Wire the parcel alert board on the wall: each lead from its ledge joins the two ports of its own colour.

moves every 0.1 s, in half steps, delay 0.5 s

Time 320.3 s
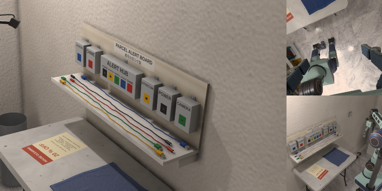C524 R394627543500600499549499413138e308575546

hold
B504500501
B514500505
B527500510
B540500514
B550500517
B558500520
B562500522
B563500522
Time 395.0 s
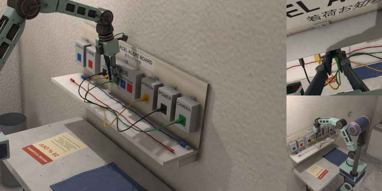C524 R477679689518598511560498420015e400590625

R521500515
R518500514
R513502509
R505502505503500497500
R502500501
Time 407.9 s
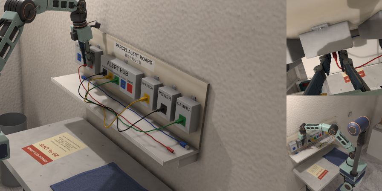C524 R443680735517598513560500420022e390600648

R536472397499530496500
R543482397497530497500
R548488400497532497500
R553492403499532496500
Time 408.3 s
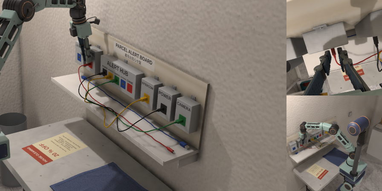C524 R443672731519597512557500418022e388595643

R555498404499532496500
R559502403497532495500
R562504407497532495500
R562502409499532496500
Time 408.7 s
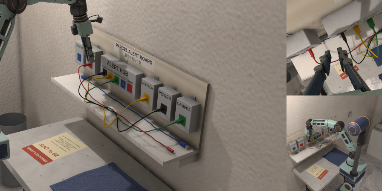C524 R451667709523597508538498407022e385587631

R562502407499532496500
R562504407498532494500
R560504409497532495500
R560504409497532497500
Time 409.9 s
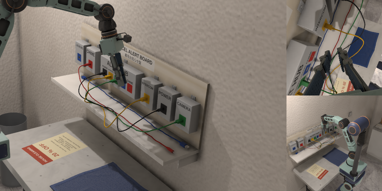C524 R491668648531594485466496406022e393585621

R573520418498530494500
R577528423498530494500
R577538432498528494500
R566546445499520496500
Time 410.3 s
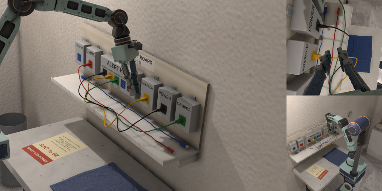C524 R504668631529593478447497415022e400588621

R550552455499514496500
R535556468499508496500
R526558474
R521556478
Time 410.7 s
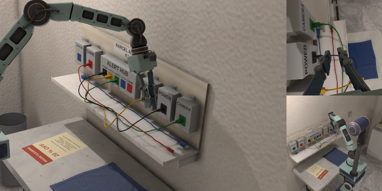C524 R522674611526592470427498432022e419601622

R516550481
R509534487
hold
hold
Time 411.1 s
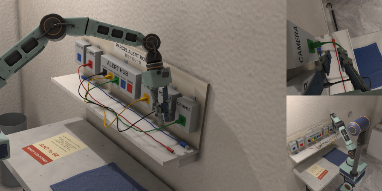C524 R532685602524591467420499439022e429610621

R498500501
hold
R503510495502502499500
R508526485
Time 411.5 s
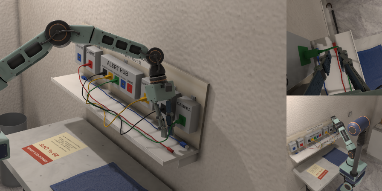C524 R535694599524591467421499439022e431613620

R511538480
R509542481
R508538483
R509534487
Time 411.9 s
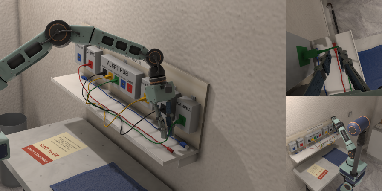C524 R535694599525591467421500439022e431613620

R506526492500500500500
R503516495
R501512498500500500490
R501512498500500500490
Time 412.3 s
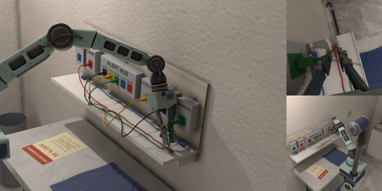C524 R537702595525591468420500440021e434617619

R501512498501500502490
R501512496499500502491
R499514496499500502493
R501514496501500502494
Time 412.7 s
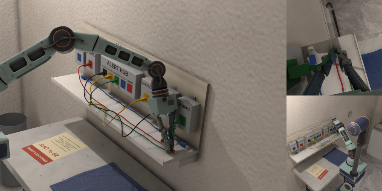C524 R538704594525591468420501440019e435618619

R501518496
hold
hold
R499518496499500502494
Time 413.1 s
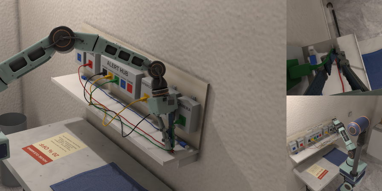C524 R538704594526591467420501439008e435618619

hold
hold
hold
R501518496501502502500
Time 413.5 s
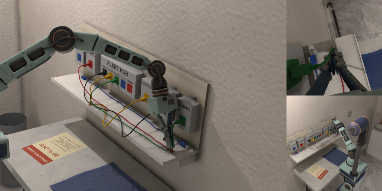C524 R538703594526591468420501439000e435618618

hold
hold
R502502499500500500500
hold
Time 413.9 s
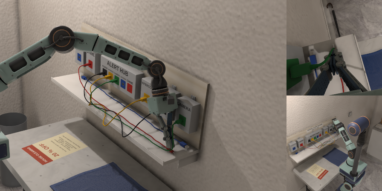C524 R538703594526591467421501439000e435618619

hold
hold
R502504499
R501500502501500502522
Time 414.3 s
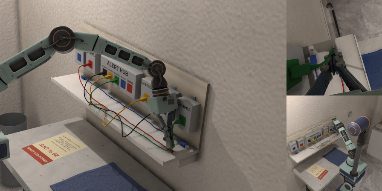C524 R538703594525591467420501440000e435617619

R497490505
R494480508503500503500
R492474508505500505500
R494478508
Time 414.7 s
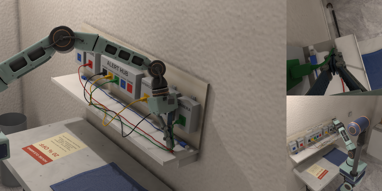C524 R538703594525591467420501440000e435618619

R497490503502500501500
hold
hold
hold
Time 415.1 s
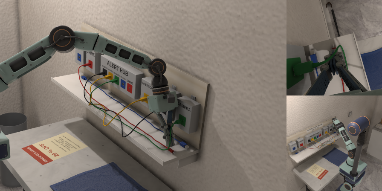C524 R537701596524592469420500440000e435616618

hold
R503520495498498501500
R506536490
R507540488
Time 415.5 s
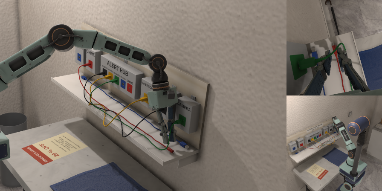C524 R536699596523593470420500440022e434616617

R506530490
R503518495
hold
hold
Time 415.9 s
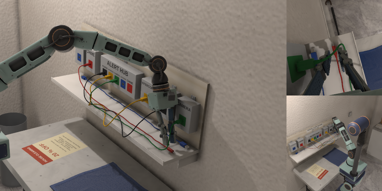C524 R537702595522593470421499439022e436617617

R502508499498500501490
R502508499498500501490
R501508498500500500490
R497506497501500502487
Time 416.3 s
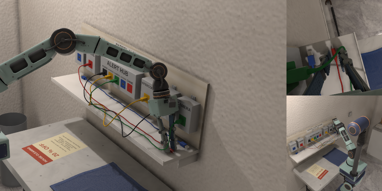C524 R538706594523593470421500439022e437619617

hold
hold
hold
hold
hold
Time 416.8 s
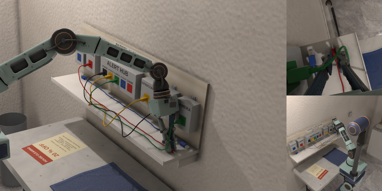C524 R538706594523592470421500439012e437619617

hold
R493484504
R487462512
R483442521
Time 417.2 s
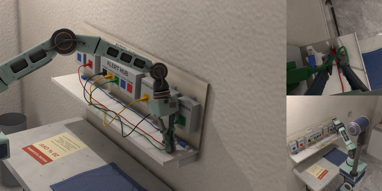C524 R538706594523592470421500439011e437619617

R481436522500498500500
R477436521500496500500
R470436519500494500500
R453438519500488500500
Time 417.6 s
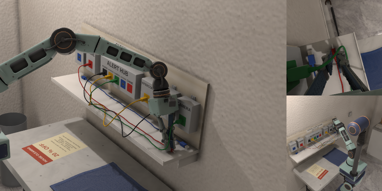C524 R537702595523593470421499439011e435617617

R439440519501480502500
R426452516501474502500
R422466517499468502500
R426480526499464502500
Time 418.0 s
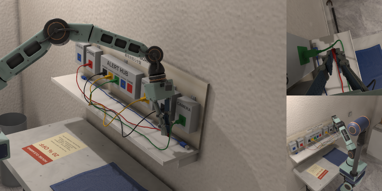C524 R531688600524592470423500437011e428608619

R437486534501464502500
R448492539501464502500
R453496542501464502500
R457498547501464502500
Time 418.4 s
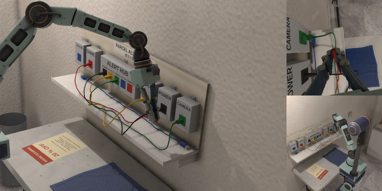C524 R516678603529592475436499423011e410592616

R459498548501464502500
R459498548500464500500
R459500548502462499500
R459498548502462501500
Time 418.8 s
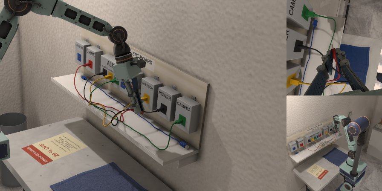C524 R504676611534593484460499408011e397583611

R461498548501464502500
R460500550501464502500
R460502550501464502500
R464502551502464501500
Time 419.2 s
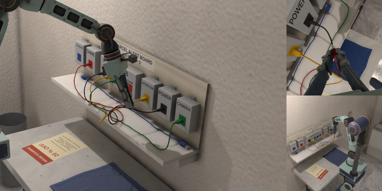C524 R495675622538593494487499401011e388579606

R467504554502464501500
R475510561500462500500
R483516569500462500500
R498522577501464502500
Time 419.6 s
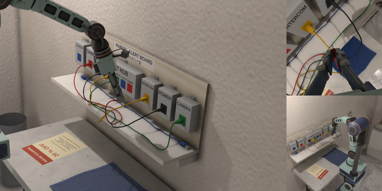C524 R486675632537593505515499401011e382577602

R510524582502466501500
R522516573502474499500
R528502557502482499500
R529494540
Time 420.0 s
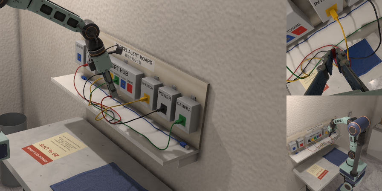C524 R480677645534593515542500409010e382577603

R528496526
R518498512
hold
hold
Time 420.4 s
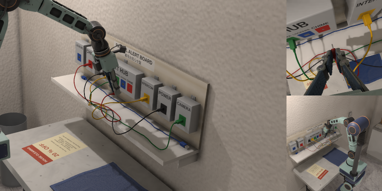C524 R483681661529593522559500419010e390580609

R500500500499500498500
R500500500
hold
hold
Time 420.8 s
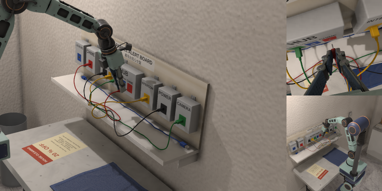C524 R487680664529593522560501420010e394582611

R503500505
R507498511500498500500
R509500510
R510500508
